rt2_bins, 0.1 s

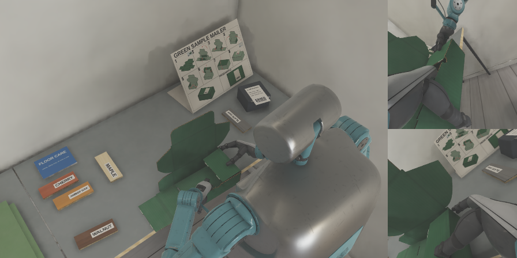R 422 -117 892, 24 93 -26, 89 -32 -33, 94, tips 14 -7 123, 21 101 126, 4 105 125. L 342 49 829, 7 -11 -99, -50 86 -13, 96, tips 15 6 123, 21 -106 124, 4 -107 125. Base. Camera -261 593 2181, 51 -41 -75, -62 -79 1

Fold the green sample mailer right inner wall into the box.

0 126 125 127 120 130 116 16 128 128 129 128 126 129 128 126 129 128 128 128 128 128 128 0 128 128 128 128 128 128 128 128 128 128 128 128
